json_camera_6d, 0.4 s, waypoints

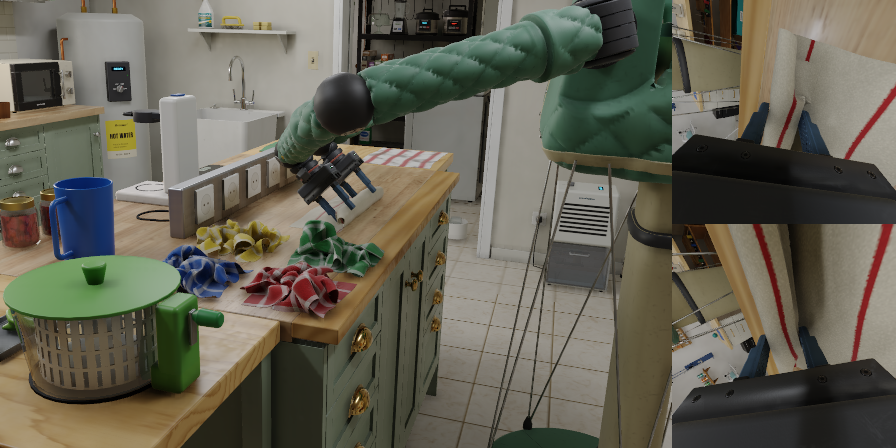R 86 -85 1913, 66 75 -2, -68 61 41, 41. L 20 -33 1730, 66 75 -2, -68 61 41, 41. Base. Camera 1400, 2 -96 -28
{"right": {"position": [0.086, -0.085, 1.913], "rotation": [-0.320, 0.261, -0.911, -0.677, 0.609, 0.413], "gripper": 0.041}, "left": {"position": [0.020, -0.033, 1.730], "rotation": [-0.323, 0.261, -0.910, -0.679, 0.606, 0.415], "gripper": 0.041}, "base": [0.000, 0.000, 0.000]}

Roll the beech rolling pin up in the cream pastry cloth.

{"right": {"position": [0.085, -0.081, 1.914], "rotation": [-0.323, 0.263, -0.909, -0.773, 0.481, 0.414], "gripper": 0.035}, "left": {"position": [0.019, -0.029, 1.731], "rotation": [-0.324, 0.261, -0.909, -0.775, 0.479, 0.413], "gripper": 0.036}, "base": [0.000, 0.000, 0.000]}
